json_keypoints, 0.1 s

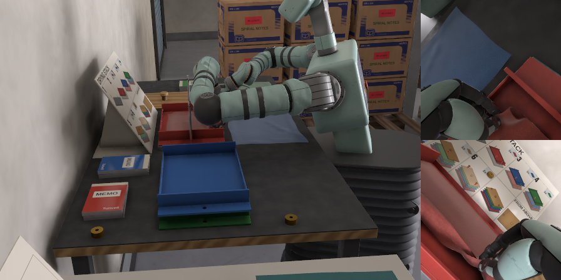R 532 -82 862, 32 13 -94, 88 32 34, 0, tips 14 39 103, 17 47 106, 2 43 103. L 470 80 861, 40 14 -90, 85 31 43, 0, tips 14 -43 100, 20 -49 105, 4 -47 104. Base. Camera 39 1508 1444, 27 -88 -39, -96 -28 -3
{"right": {"points": [493.4, -97.5, 975.1, 522.8, -85.5, 858.9, 540.4, -79.1, 865.8], "thumb": [13.6, 38.6, 102.7], "index": [17.3, 47.3, 105.6], "middle": [2.4, 43.0, 102.8]}, "left": {"points": [422.2, 62.9, 969.4, 478.8, 83.4, 865.1, 461.8, 77.2, 856.6], "thumb": [14.0, -42.8, 100.1], "index": [20.4, -49.4, 104.9], "middle": [4.3, -46.6, 103.9]}, "base": [0.0, 0.0, 0.000]}

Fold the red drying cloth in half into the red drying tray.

{"right": {"points": [491.6, -98.3, 973.3, 520.9, -86.4, 857.1, 538.6, -80.0, 863.9], "thumb": [16.8, 64.4, 87.5], "index": [16.3, 24.7, 94.1], "middle": [3.6, 36.8, 99.4]}, "left": {"points": [421.5, 63.6, 968.3, 477.5, 83.5, 863.6, 460.4, 77.3, 855.2], "thumb": [16.8, -61.1, 88.5], "index": [16.4, -30.6, 95.7], "middle": [4.3, -38.1, 99.7]}, "base": [-0.1, 0.1, 0.000]}
